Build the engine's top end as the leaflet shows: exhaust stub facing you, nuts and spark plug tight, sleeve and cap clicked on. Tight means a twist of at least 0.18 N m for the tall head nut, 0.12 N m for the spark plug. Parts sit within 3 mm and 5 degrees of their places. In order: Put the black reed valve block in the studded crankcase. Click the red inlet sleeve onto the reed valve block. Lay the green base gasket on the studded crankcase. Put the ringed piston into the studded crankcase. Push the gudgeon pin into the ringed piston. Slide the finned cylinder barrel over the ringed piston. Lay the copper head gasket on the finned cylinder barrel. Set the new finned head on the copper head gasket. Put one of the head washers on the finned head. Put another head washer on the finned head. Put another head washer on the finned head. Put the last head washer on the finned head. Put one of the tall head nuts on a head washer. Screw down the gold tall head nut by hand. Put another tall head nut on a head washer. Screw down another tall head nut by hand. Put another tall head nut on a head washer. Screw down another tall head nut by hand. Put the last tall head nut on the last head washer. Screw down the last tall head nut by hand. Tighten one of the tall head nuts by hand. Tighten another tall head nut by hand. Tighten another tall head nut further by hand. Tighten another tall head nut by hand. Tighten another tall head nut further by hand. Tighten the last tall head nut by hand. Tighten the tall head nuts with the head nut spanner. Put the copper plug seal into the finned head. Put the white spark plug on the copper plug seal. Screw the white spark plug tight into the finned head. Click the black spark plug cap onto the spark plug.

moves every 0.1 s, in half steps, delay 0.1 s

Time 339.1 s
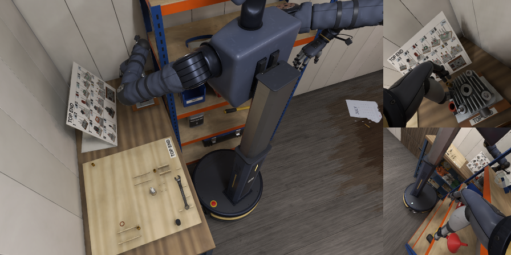C556 R645723494500600500412500452096t515488623i521606624m504606625r487607622l472604602e668624451 L411736496499600506597499525029t515476624i524431625m506432625r490460566l479461559e431687419

Lt500496500i500504500m501505500
hold
Lt500496500i500504500m500505499
Lt500497500i500504500m500506499
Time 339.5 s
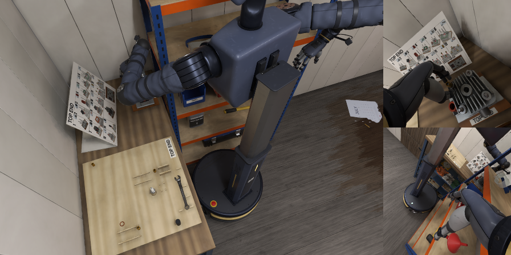C556 R645723494500600500412500452096t515488623i521606624m504606625r487607622l472604602e668624451 L411736496499600506597499525023t515473624i524434625m507435626r490460566l479461559e431687419

Lt500497500i500504500m500505500
Lt500497500i500504500m500504500
Lt500497500i500504500m500504500
Lt500496500i500504500m500503500
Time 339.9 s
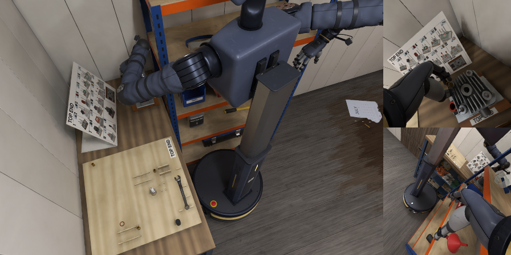C556 R645723494500600500412500452096t515488623i521606624m504606625r487607622l472604602e668624451 L411736496499600506597499525014t515469624i524439625m507441625r490460566l479461559e431687419

Lt500496500i500504500m500499500
Lt500496500i499500500m500499500
Lt499500500i499501500m500501500
Lt500495499i499504499m500504499r500500499l500500499
